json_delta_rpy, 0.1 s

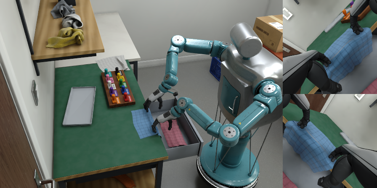R 599 -115 815, 3 0 -100, 100 8 3, 69, tips 16 4 124, 21 89 125, 4 85 125. L 600 71 815, 3 0 -100, -100 9 -3, 70, tips 15 -4 124, 21 -90 125, 4 -89 125. Base. Camera 989 1088 1901, -20 -77 -61, -97 24 1

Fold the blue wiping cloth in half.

{"right": {"position": {"x": 0.4, "y": 0.4, "z": 1.8}, "rotation": {"roll": 0.1, "pitch": -0.6, "yaw": -0.2}, "grip": 0.57, "thumb": {"thumb_x": 0.0, "thumb_y": 1.0, "thumb_z": 0.0}, "index": {"index_x": 0.0, "index_y": -1.0, "index_z": 0.0}, "middle": {"middle_x": -0.2, "middle_y": -1.6, "middle_z": 0.3}}, "left": {"position": {"x": 0.9, "y": 0.7, "z": 1.6}, "rotation": {"roll": -0.2, "pitch": -0.5, "yaw": -0.3}, "grip": 0.55, "thumb": {"thumb_x": 0.0, "thumb_y": -2.6, "thumb_z": 0.1}, "middle": {"middle_x": 0.0, "middle_y": 4.5, "middle_z": 0.0}}}
